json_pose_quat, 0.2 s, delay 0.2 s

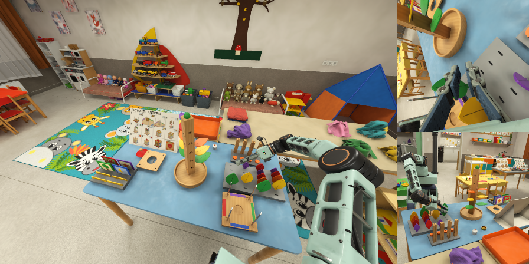R 547 226 136, -43 68 -60, 80 -3 -60, 14. Base. Camera -7 180 793, 65 40 -64, 52 -85 0
{"arm": {"position": [0.547, 0.226, 0.136], "rotation": [0.446, -0.718, -0.534, -0.034], "gripper": 0.014}, "base": [0.000, 0.000, 0.000]}

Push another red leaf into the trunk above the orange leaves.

{"arm": {"position": [0.562, 0.166, 0.137], "rotation": [0.356, -0.679, -0.637, -0.079]}}
